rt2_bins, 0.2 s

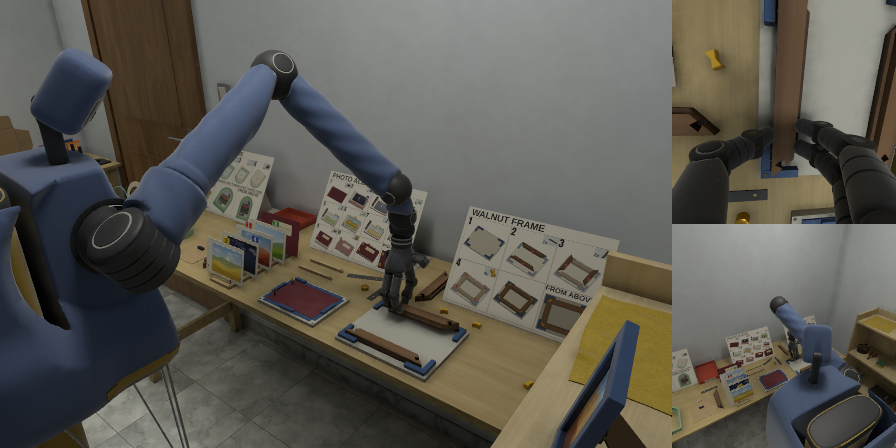R 749 -361 47, -11 -7 -99, -99 -5 11, 24, tips 0 -23 176, 15 23 178, -15 23 177. Base. Camera -282 -1125 874, 65 64 -41, 69 -73 -4

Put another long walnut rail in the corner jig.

0 129 127 126 133 128 128 239 128 128 128 128 128 128 128 128 128 128 128 128
